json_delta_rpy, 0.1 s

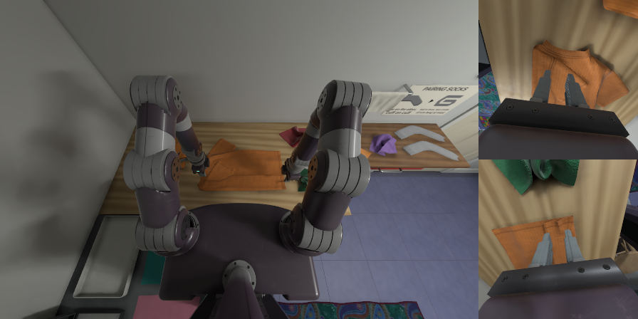R 337 -234 901, 7 -2 -100, -100 0 -7, 27. L 364 193 909, 3 -1 -100, 100 1 3, 30. Base. Head 0 60. Camera 10 16 1649, 50 -1 -87, 0 -100 1

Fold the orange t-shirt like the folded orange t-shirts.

{"right": {"position": {"x": 2.2, "y": 0.2, "z": 1.5}, "rotation": {"roll": -0.2, "pitch": 0.1, "yaw": 0.0}, "grip": 0.32}, "left": {"position": {"x": 2.6, "y": 0.7, "z": -0.1}}}
